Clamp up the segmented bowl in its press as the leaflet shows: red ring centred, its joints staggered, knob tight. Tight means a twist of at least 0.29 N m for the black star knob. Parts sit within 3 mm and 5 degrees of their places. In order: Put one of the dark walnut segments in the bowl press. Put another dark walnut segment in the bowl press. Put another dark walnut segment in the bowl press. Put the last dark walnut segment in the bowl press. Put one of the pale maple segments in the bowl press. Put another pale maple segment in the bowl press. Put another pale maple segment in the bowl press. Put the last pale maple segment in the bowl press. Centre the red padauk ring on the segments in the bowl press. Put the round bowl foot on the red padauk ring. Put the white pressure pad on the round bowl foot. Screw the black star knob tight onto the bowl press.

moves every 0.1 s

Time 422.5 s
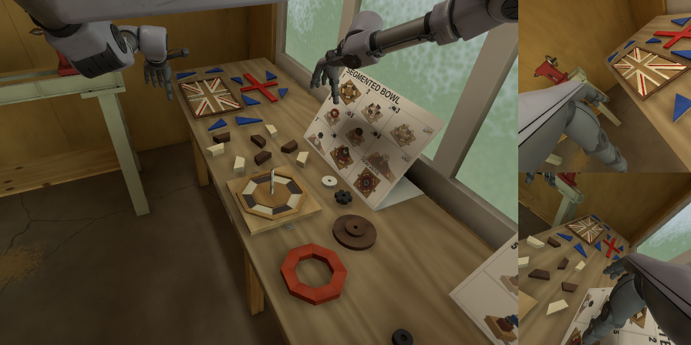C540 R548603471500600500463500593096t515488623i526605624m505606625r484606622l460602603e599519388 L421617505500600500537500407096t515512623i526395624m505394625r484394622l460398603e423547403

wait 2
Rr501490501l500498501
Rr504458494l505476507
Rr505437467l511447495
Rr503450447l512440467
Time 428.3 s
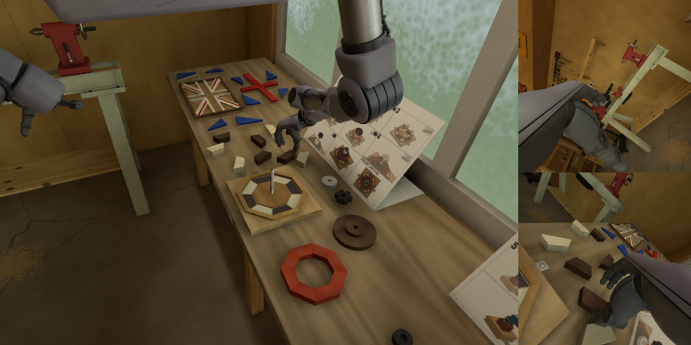C540 R523654472500600500435499576047t515516624i523577626m505578625r489540566l473538559e548563387 L358588420439577515542548423096t515512623i526395624m505394625r484394622l460398603e403558311

R500522500
R499518500
R500511500
R501504500
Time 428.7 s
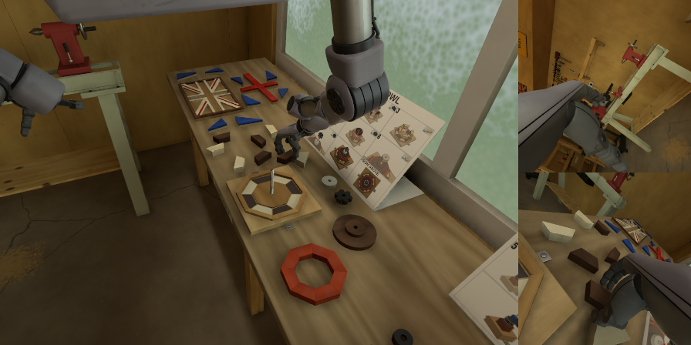C540 R523661472500600500435500576047t515516624i523577626m505578625r489540566l473538559e544564391 L358588420439577515542548423096t515512623i526395624m505394625r484394622l460398603e403558311

hold
hold
hold
Rt500501500i500498500m500498500
R500499500t500505500i499494500m500495500
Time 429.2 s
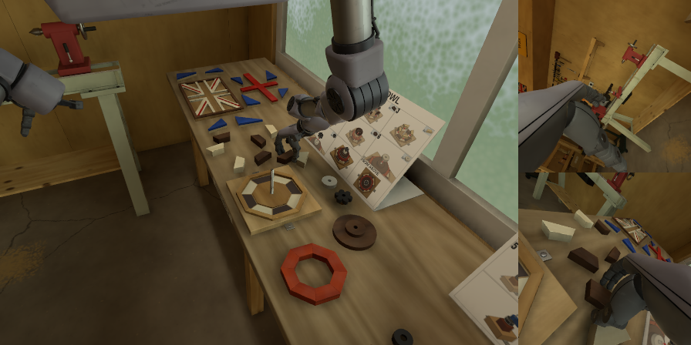C540 R523662472500600500435500576046t515516624i523576626m505577625r489540566l473538559e544564391 L358589420439577515542548423096t515512623i526395624m505394625r484394622l460398603e403558311

Rt500508500i499491500m500492500
Rt500511500i499494500m500490500
Rt500509500i499494500m500495500
Rt500503500i500495500m500495500
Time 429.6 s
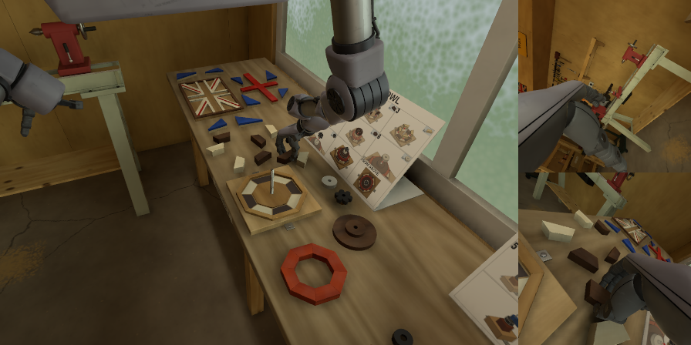C540 R523662472501600500435500576028t515526624i522568626m505568626r489540566l473538559e545564391 L358588420439577515542548423096t515512623i526395624m505394625r484394622l460398603e403558311

Ri500497499m500498499
Rt501509497i500494498m500494498r500500498l500500498
Rt502519494i499492497m500492496r500500497
Rt502521494i499491498m500491497r500500497l500500497
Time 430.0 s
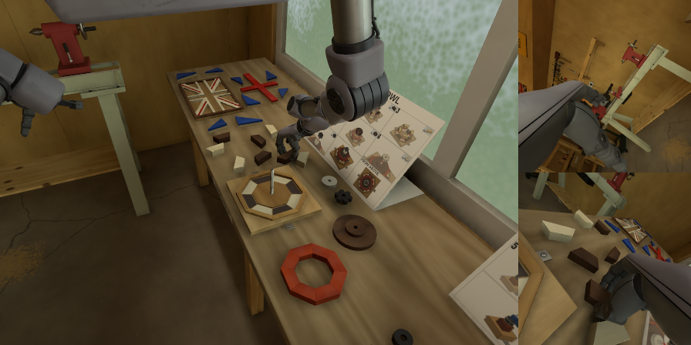C540 R523662472501600500435500576025t515527624i522566625m505566625r489540564l473538558e545564391 L358589420439577515542548423096t515512623i526395624m505394625r484394622l460398603e403558311

R500498500t502520494i499490497m500490496r500500497
R500489500m500490497r500500497l500500498
R501478500r500500497l500500498
R506467499499504500500r500500497l500500498
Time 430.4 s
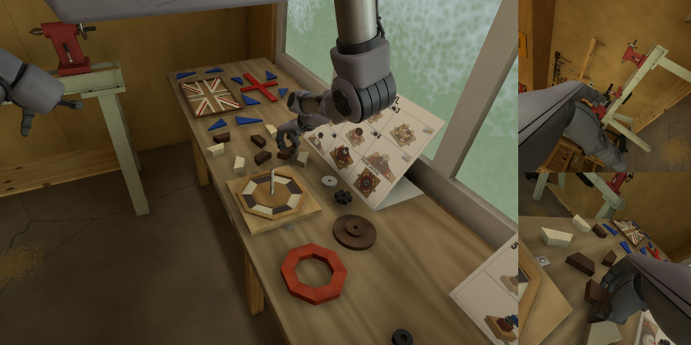C540 R524655472501600500436500577024t515527624i522566625m505566625r489540560l473538555e547563388 L358588420439578515542548423096t515512623i526395624m505394625r484394622l460398603e403558311

R512459497499508501500
R520453494500514501500r500501497l500501498
R526452493500519500500
R529450492500522500500
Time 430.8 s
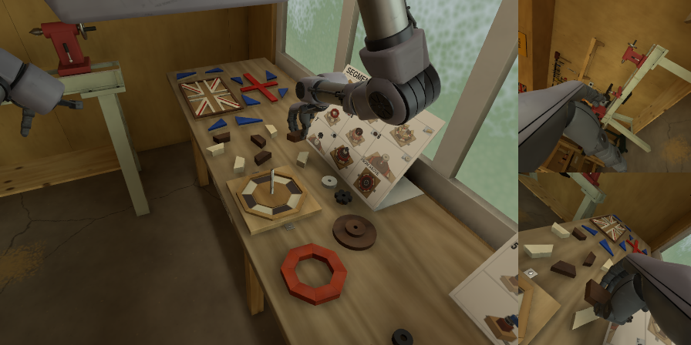C540 R532636469500600500454500589024t515527624i522566625m505566625r488541557l473539553e559558377 L358589420439578515542548423096t515512623i526395624m505394625r484394622l460398603e403558311

R529451492500522500500r500501499l500501498
R528452493500521500500
R525458494500519500500
R518468495501514500500r500501499l500501499
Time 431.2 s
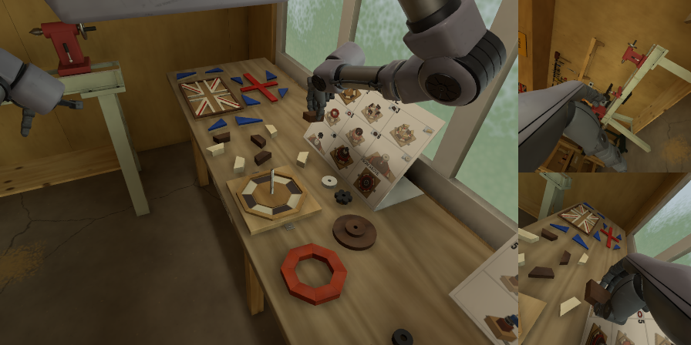C540 R543616467500600500482500598024t515527624i522566625m505566625r488542556l472540551e576545371 L358589420439578515542548423096t515512623i526395624m505394625r484394622l460398603e403558311

R513478496500510500500
R506490498500505500500
hold
hold
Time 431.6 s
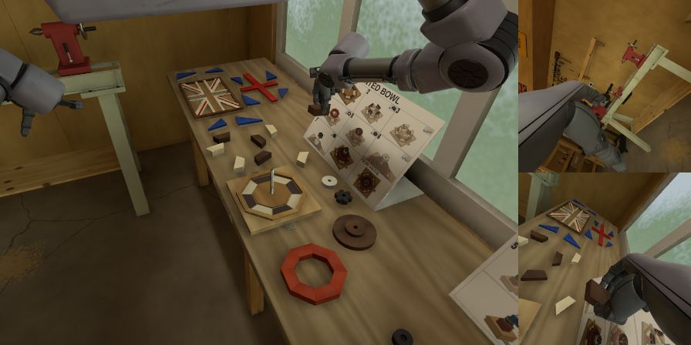C540 R545612466500600500488500599024t515527624i522566625m505566625r488543556l472540550e582540371 L358588420439577515542548423096t515512623i526395624m505394625r484394622l460398603e403558311

hold
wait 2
B501502498
B505507492
B511514483
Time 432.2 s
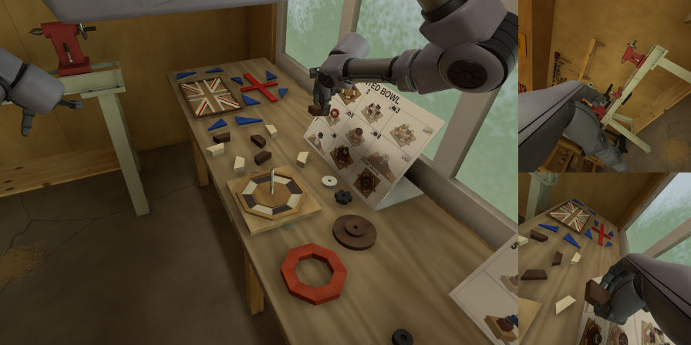C540 R546613465500600500489500599024t515527624i522566625m505566625r488543556l472540550e581540370 L358589421439578515541548423096t515512623i526395624m505394625r484394622l460398603e402558312

R499500501 B517522473
B523529464
B528536456
B532541450
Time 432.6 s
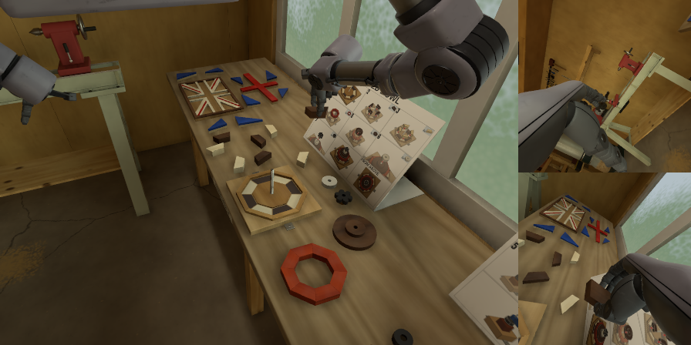C540 R543613463500600500497500600024t515527624i522566625m505566625r488543556l472540550e567539364 L351589434440577520535548420096t515512623i526395624m505394625r484394622l460398603e383558324

B536546444
B540550438
B543553434
B545555432
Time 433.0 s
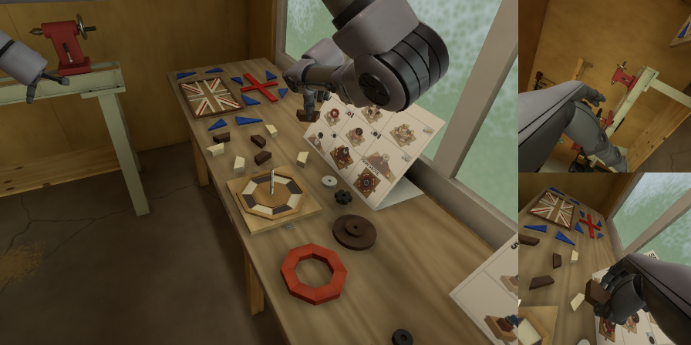C540 R534613457500600500516500599024t515527624i522566625m505566625r488543556l472540550e542539356 L341589466445577532518548414096t515512623i526395624m505394625r484394622l460398603e354558349

B545555432
B544554432
B544554431
B541551436
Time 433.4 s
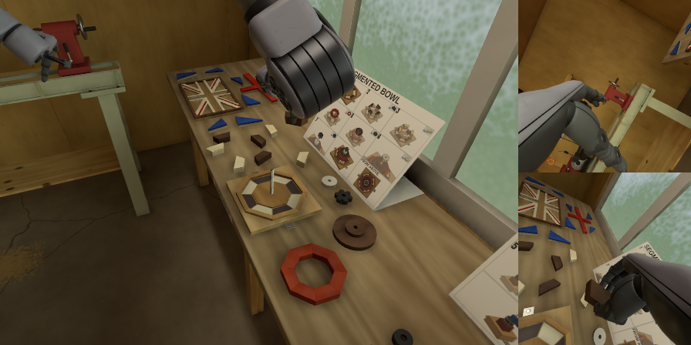C540 R524613453500600500536500593024t515527624i522566625m505566625r488543556l472540550e512539352 L337588501452577542501548412096t515512623i526395624m505394625r484394622l460398603e326558383

B539548440
B535543446
B532540451
B526534459
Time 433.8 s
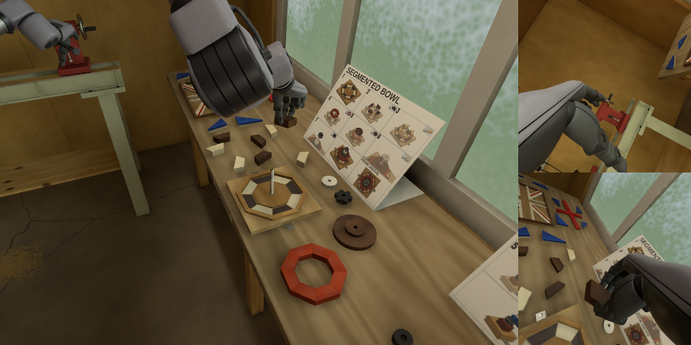C540 R517613451500600500549500587024t515527624i522566625m505566625r488543556l472540550e487539354 L339588526459577549488548413096t515512623i526395624m505394625r484394622l460398603e309558415

B520527467
B515519476
B509512485
hold
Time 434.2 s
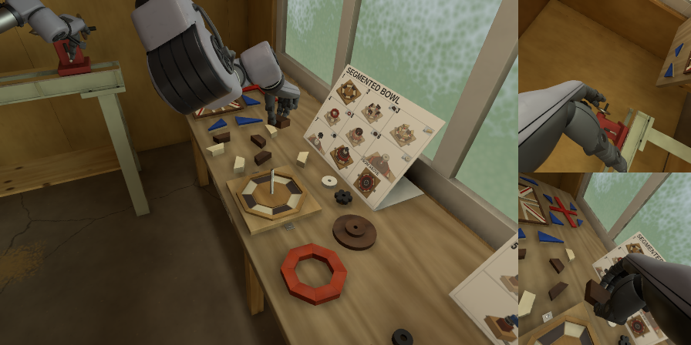C540 R512613451500600500557500582024t515527624i522566625m505566625r488543556l472540550e476540356 L342588542464577552480548415096t515512623i526395624m505394625r484394622l460398603e303558430

hold
hold
hold
hold
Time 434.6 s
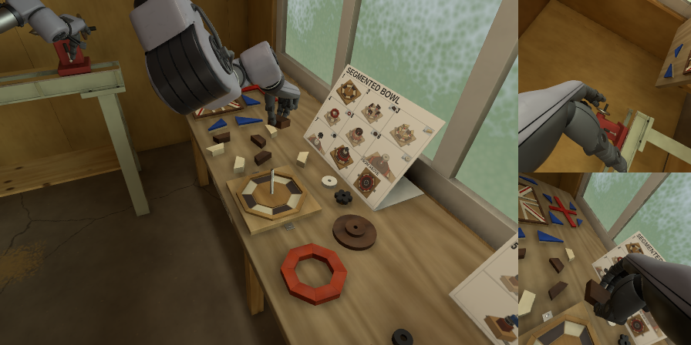C540 R512613451500600500557500582024t515527624i522566625m505566625r488543556l472540550e476540356 L342588542464577552480548415096t515512623i526395624m505394625r484394622l460398603e302558430

hold
R500501500 L500501500
R500505500e500505500 L500505500e500505500
R500512500e501512500 L500512500e500513500
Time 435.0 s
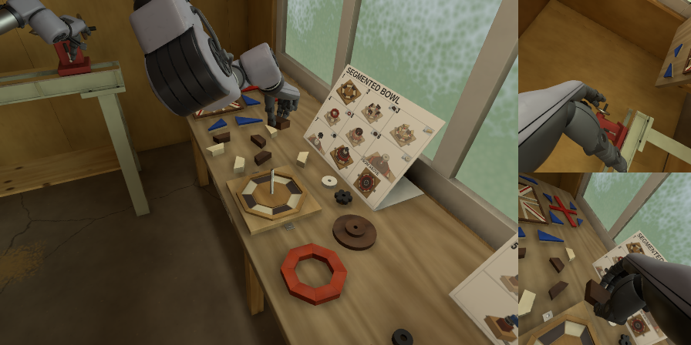C540 R512613451500600500557500582024t515527624i522566625m505566625r488543556l472540550e475540356 L342589542464577552480548415096t515512623i526395624m505394625r484394622l460398603e302558430

R500520500e500520500 L500520500e500520500
R500526500e497525501 L500526500e502522499
R500527500e496526502 L500527500e503523498
R500524500e498524501 L500524500e501522499
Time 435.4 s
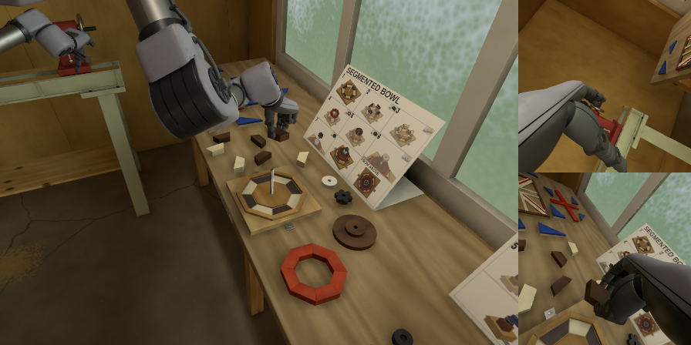C540 R512625451500600500557500582024t515527624i522566625m505566625r488543556l472540550e474550356 L342601542464577552480548415096t515512623i526395624m505394625r484394622l460398603e303567430

R500521500t501520494i499491498m500490496e500521500 L500521500e500521500
R500519500e501520500 L500520500e499521500
R500519500e501520500 L500520500e499521500
R500518500e502519499 L500518500e498521501
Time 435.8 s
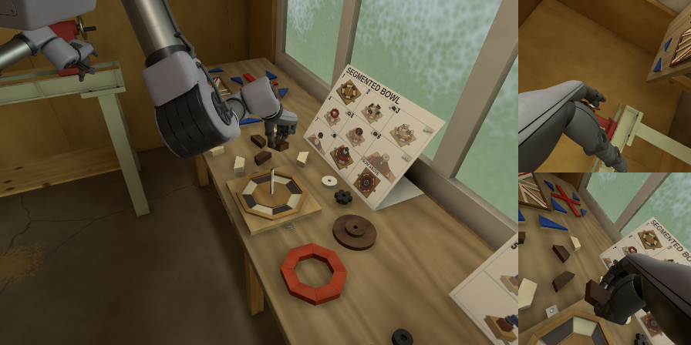C540 R512634451500600500557500582024t514527624i522566625m505566625r488543556l472540550e474559356 L342610542464577552480548415096t515512623i526395624m505394625r484394622l460398603e303576430

R500513500t502519495e505514498 L500512500e497518502
hold
Rt502518495m500491496
Rt501517495i500492498
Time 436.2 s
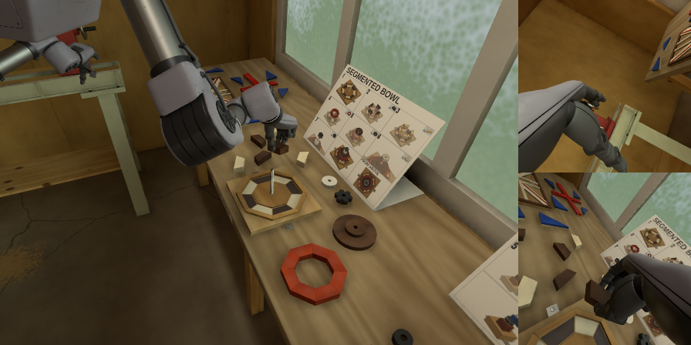C540 R512636451500600500557500582025t514527624i522566625m505566625r488543556l472540550e476563356 L342611542464577552480548415096t515512623i526395624m505394625r484394622l460398603e302581430

Rm500491497
L500501500
R501502498500502500500
R505506491500508500500
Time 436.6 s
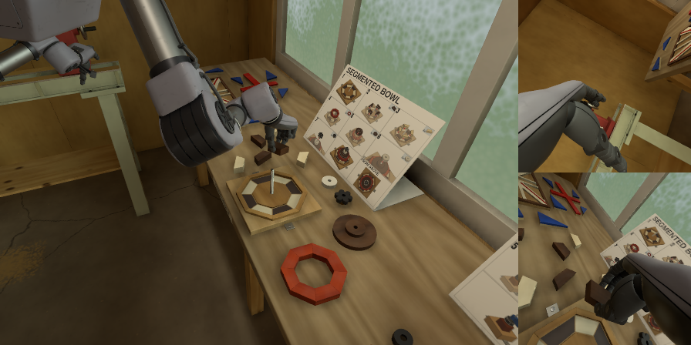C540 R512636450500600500559500581025t514527624i522566625m505566625r488543556l472540550e475563356 L342612542464577552480548415096t515512623i526395624m505394625r484394622l460398603e302581430

R511511482500515500500t502516496
R517518471500524500500
R521523465500529500500
R521526464500530500500
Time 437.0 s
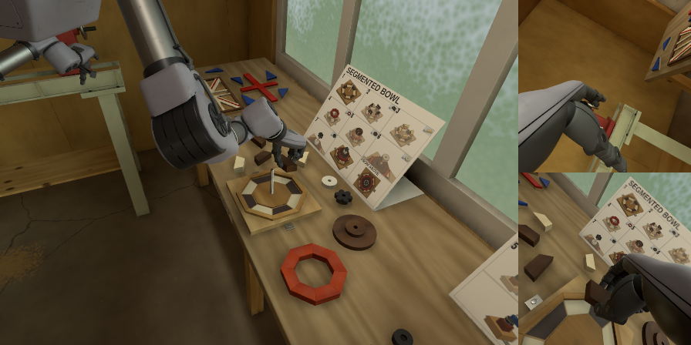C540 R520644438499600500583500555025t514526624i522566625m505566625r488543556l472540550e473562354 L342612542464578552480548415096t515512623i526395624m505394625r484394622l460398603e302581430

R518525471500525500500t502516496i500493498m500492497
R511522482500516499500
R505517493500507499500
R501510498
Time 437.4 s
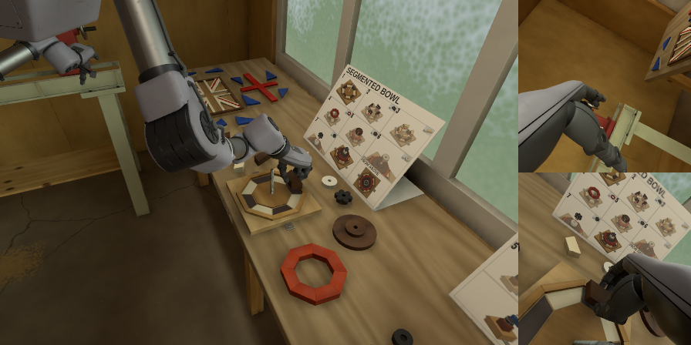C540 R524653431500600501593500537025t514527624i522566625m505566625r488543556l472540550e469566356 L342612542464577552480548415096t515512623i526395624m505394625r484394622l460398603e302581430

R500503499499501500500
hold
hold
R500502501500499500500
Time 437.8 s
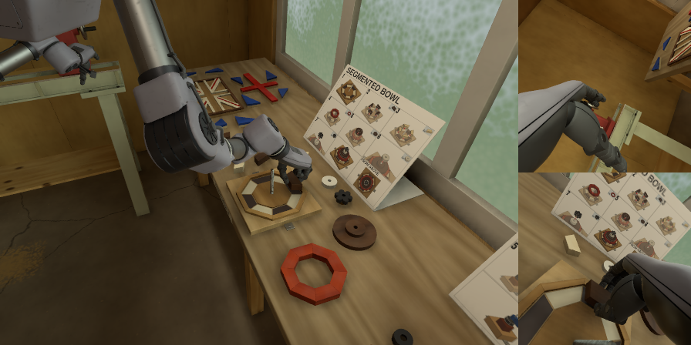C540 R524653431500600500593500537025t514527624i522566625m505566625r488543556l472540550e468567356 L342612542464577552480548415096t515512623i526395624m505394625r484394622l460398603e302581430

R500505501500498500500
R500506500
R501506500
R503505500
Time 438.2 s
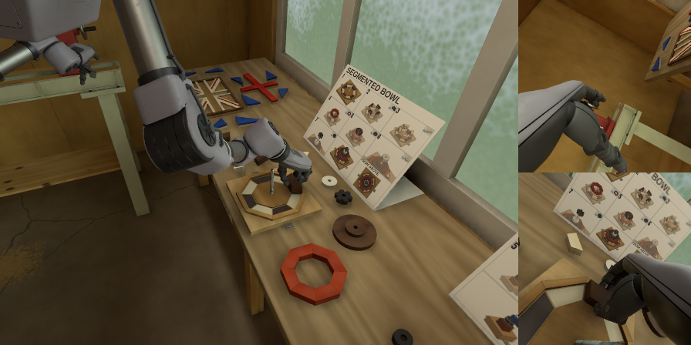C540 R524655431500600500592500539025t514527624i522566625m505566625r488543556l472540550e468568358 L342612542464577552480548415096t515512623i526395624m505394625r484394622l460398603e302581430

R504504501
R502504501t503516495
R501505501
R501504500
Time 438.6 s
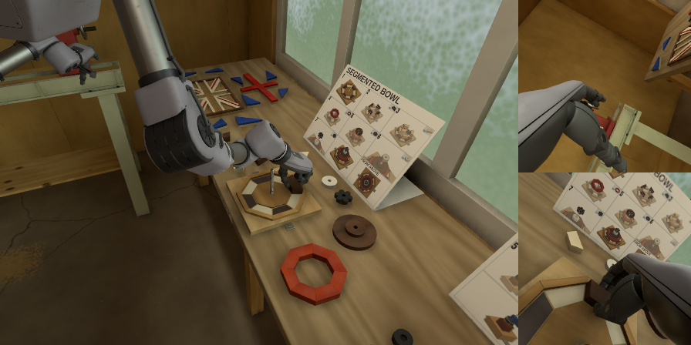C540 R525657431500600500592500538025t515526624i522566625m505565625r488543556l472540550e467569359 L342612542464577552480548415096t515512623i526395624m505394625r484394622l460398603e302581430

Rt502519495i500492498m500491497
Rt502521494m500491496
hold
Rt502516496i500494499m500493498
R500500500t501505499i500498500m500498500
R500499500t500499500i500501500m500501500
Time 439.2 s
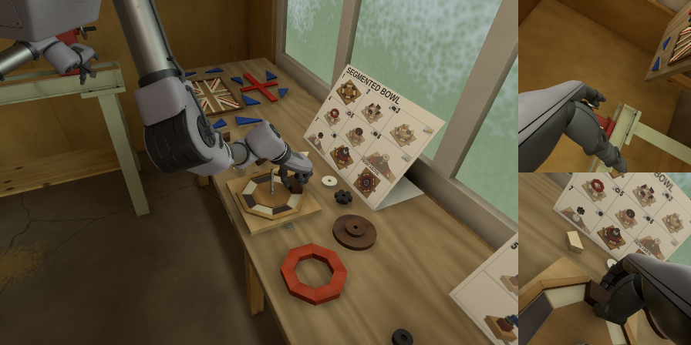C540 R525657431500600500592500539025t515526624i522566625m505566625r488543556l472540550e467569359 L342612542464577552480548415096t515512623i526395624m505394625r484394622l460398603e302581430

hold
R500499500t500499500i500501500m500501500
R500498500i500501500m500501500
R500496501t500497500i500503500m500503500
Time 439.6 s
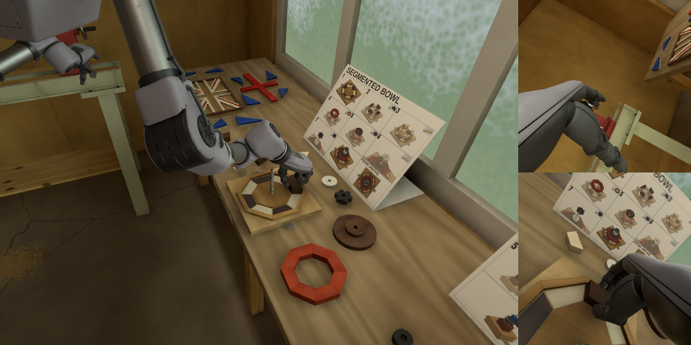C540 R525657431500600500592500538029t515524624i522568625m505567625r488543556l472540550e467569359 L342612542464577552480548415096t515512623i526395624m505394625r484394622l460398603e302581430

R499487503500502500500t500494500i501507500m500507500r500499503l500499503
R495478509500507500500t500492500i501509500m500509500r500499505l501498505
R486480525500521499500t500495500m500507500r500499505l501498506
R475488543500535500500m500504500r500499506l500499505
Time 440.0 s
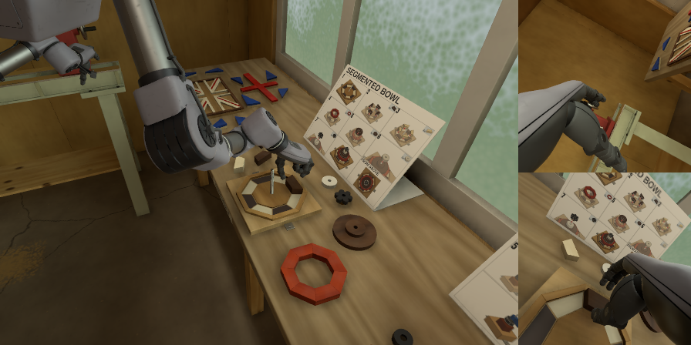C540 R524650433500600500595500531043t515517624i523575625m505575625r488542559l473539554e465571360 L342612542464578552480548415096t515512623i526395624m505394625r484394622l460398603e303581430

R467495557500544500500r500499505l500499504
R466497561500547500500r500499504
R467498558500546500500
R468498554499543500500
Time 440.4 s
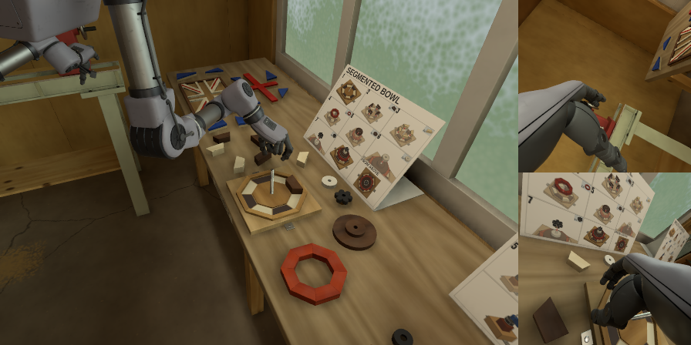C540 R509648459500600501592500462046t515516624i523577625m505578625r489540565l473537559e445589397 L342612542464577552480548415096t515512623i526395624m505394625r484394622l460398603e303581430

R474498543499534501500r500500501
R483498530499523501500
R491500515499513500500
R497500505
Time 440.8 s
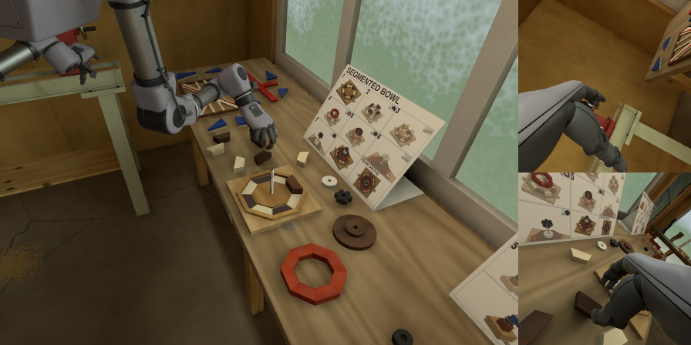C540 R502647472500600500572500431047t515516624i523577625m505578625r489540566l473537559e442590419 L342612542464577552480548415096t515512623i526395624m505394625r484394622l460398603e303581430

hold
hold
hold
hold
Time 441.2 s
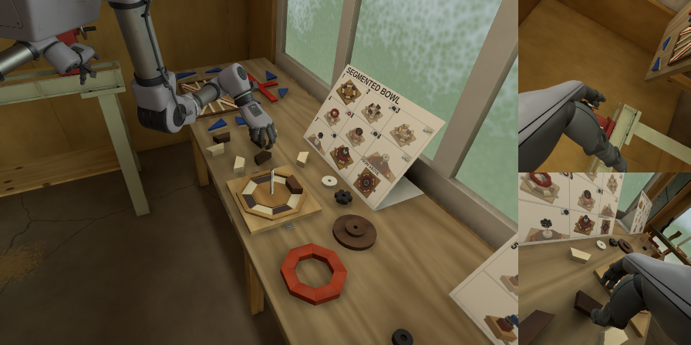C540 R501647472500600500572500431047t515516624i523577625m505578625r489540566l473537559e442590420 L342612542464577552480548415096t515512623i526395624m505394625r484394622l460398603e302581430

R500510500
R500519500
R500524500
R500525500
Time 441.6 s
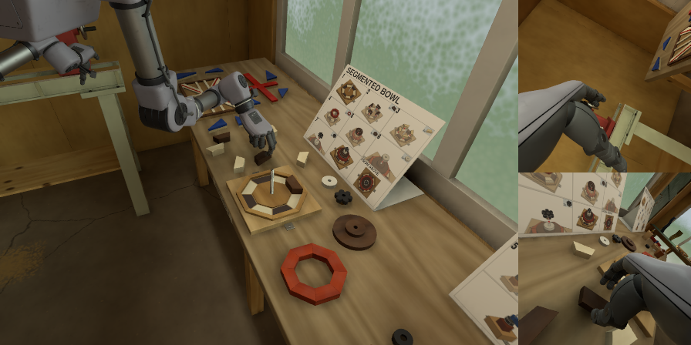C540 R501655472500600500572500431047t515516624i523577625m505578625r489540566l473537559e443589421 L342612542464577552480548415096t515512623i526395624m505394625r484394622l460398603e302581430

R500522500
R500518500
R500510500
hold
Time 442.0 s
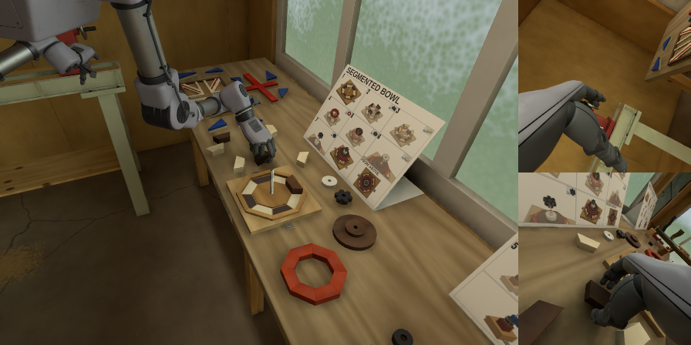C540 R502661472500600500572500431047t515516624i523577625m505578625r489540566l473537559e444589422 L342612542464577552480548415096t515512623i526395624m505394625r484394622l460398603e303581430

hold
Rt500502500i500498500m500498500
Rt500505500i500495500m500495500
Rt500508500i499492500m500492500
Rt500510500i499490500m500490500
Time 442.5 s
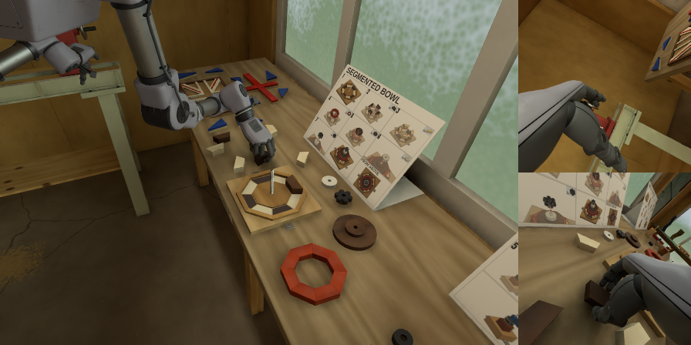C540 R501661472500600500572500431034t515522624i523571625m505571625r489540566l473537559e443589422 L342612542464577552480548415096t515512623i526395624m505394625r484394622l460398603e302581430

Rt500508500i500495500m500495500
Rt500503500i500496500m500495500
Ri500497499m500498499
Rt501510497i499493498m500494498r500500498l500501498
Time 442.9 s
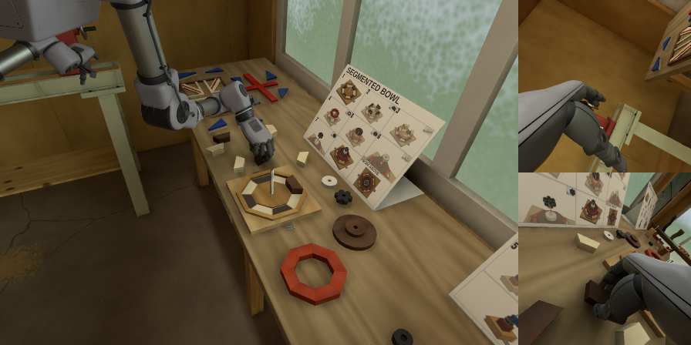C540 R501661472500600500572500431027t515525624i522566625m505567625r489540566l473537559e443589422 L342612542464577552480548415096t515512623i526395624m505394625r484394622l460398603e302581430

Rt502519494i499491497m500492496r500500497l500500497
Rt502521494i499491498m500492497
R500498500i499489497m500490497r500500497l500500498
R501487500r500500497l500500498
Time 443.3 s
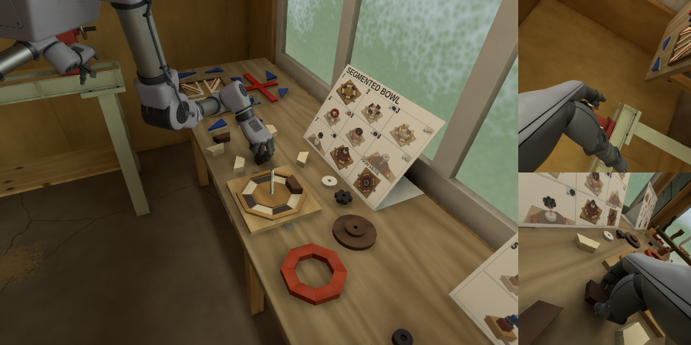C540 R501661472500600500572500431025t515527624i522566625m505566625r489540563l473537556e443589422 L342612542464577552480548415096t515512623i526395624m505394625r484394622l460398603e302581430

R503475497l500500498
R513471484501502500500r500500497l500500498
R525472468500504500500
R535478456500505500500i499490497m500491496r500501497l500501498
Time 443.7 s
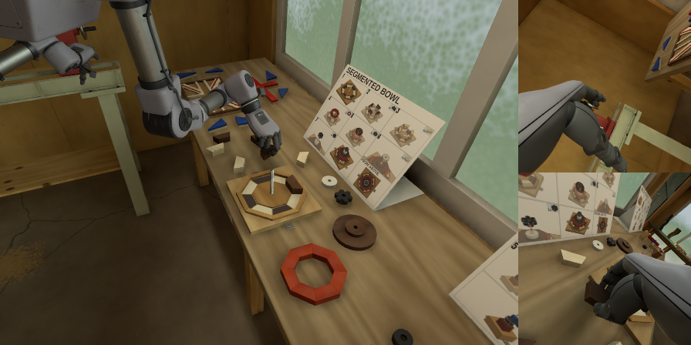C540 R509649463500600501570500428024t515527624i522566625m505566625r489540559l473538553e446590414 L342612542464578552480548415096t515512623i526395624m505394625r484394622l460398603e302581430

R540482451500505500500
R540485449499506501500t502518495m500491497r500501498
R539484446499507500500r500501498l500501499
R532481443500509500500
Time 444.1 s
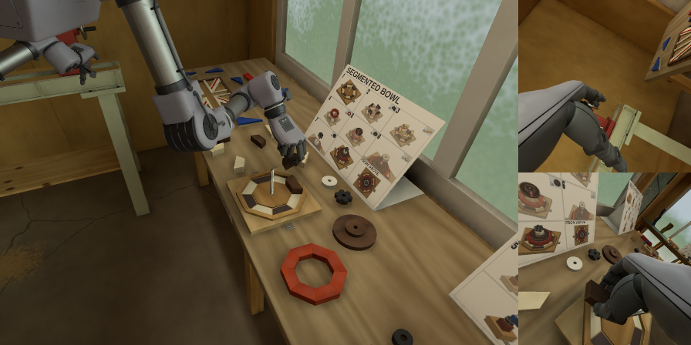C540 R525642441500600501563500422025t515526624i522566625m505566625r488542556l473539552e464586394 L342612542465578552480548415096t515512623i526395624m505394625r484394622l460398603e302581430

R520479442500510500500
R502476442500512500500
R483475445499514501500m500492497r500501500l500501499
R469480452499515501500
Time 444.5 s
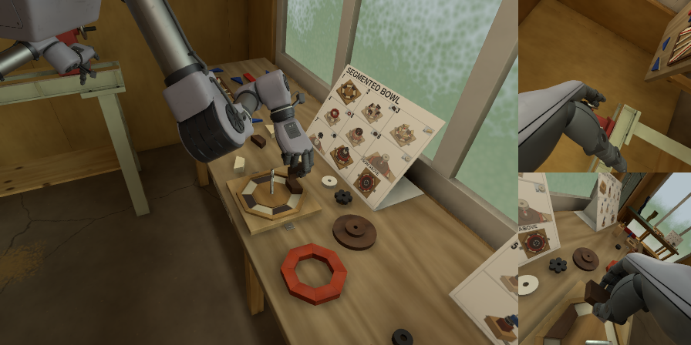C540 R523632417500600500547500412025t515526624i522566625m505566625r488543556l472540551e479570368 L342612542464578552480548415096t515512623i526395624m505394625r484394622l460398603e302581430

R465489461499514501500
R476510476500509501500
R488530489500505501500i499491498
R496540498
